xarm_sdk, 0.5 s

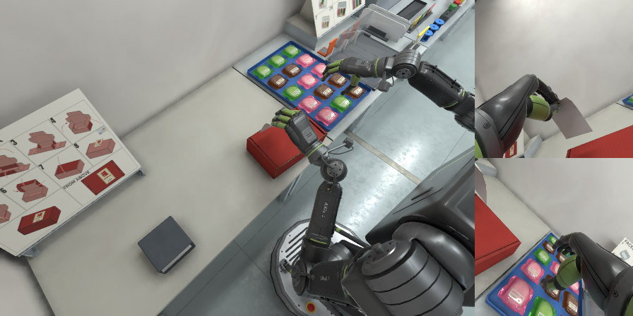R 498 -253 950, 29 12 -95, 89 34 32, 73, tips 15 3 124, 21 91 126, 4 91 125, -12 91 122, -27 92 108. L 479 32 996, 88 2 -47, -47 -2 -88, 0, tips 15 -41 123, 21 -51 125, 4 -54 124, -13 -48 122, -28 -51 109. Base. Camera 181 429 1597, 39 -29 -87, -60 -80 0
right.set_servo_cartesian([498.1, -253.5, 949.6, 161.6, -0.3, 111.0])
right.set_gripper_position(644)
right.move_thumb(15.4, 3.1, 124.1)
right.move_index(20.9, 90.8, 125.6)
right.move_middle(3.8, 90.9, 125.4)
right.move_ring(-12.2, 90.7, 121.7)
right.move_little(-27.3, 92.5, 108.0)
left.set_servo_cartesian([478.6, 31.6, 996.2, -118.2, -0.3, -88.7])
left.set_gripper_position(0)
left.move_thumb(14.8, -41.3, 123.1)
left.move_index(20.5, -51.1, 125.3)
left.move_middle(4.5, -53.8, 123.8)
left.move_ring(-12.8, -48.2, 121.7)
left.move_little(-27.6, -50.5, 109.4)
base.move(0.0, 0.0, 0.0)

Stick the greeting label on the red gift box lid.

right.set_servo_cartesian([498.1, -253.3, 949.7, 161.6, -0.4, 111.0])
right.set_gripper_position(641)
right.move_thumb(15.4, 3.0, 124.1)
right.move_index(20.9, 90.4, 124.8)
right.move_middle(3.8, 90.3, 125.3)
right.move_ring(-12.2, 90.8, 121.7)
right.move_little(-27.2, 92.2, 108.1)
left.set_servo_cartesian([472.0, -17.7, 991.8, -117.9, -0.4, -89.7])
left.move_thumb(16.8, -53.1, 118.3)
left.move_index(20.0, -40.9, 120.8)
left.move_middle(4.6, -50.5, 122.2)
left.move_ring(-12.8, -48.1, 121.7)
left.move_little(-27.5, -50.9, 109.4)
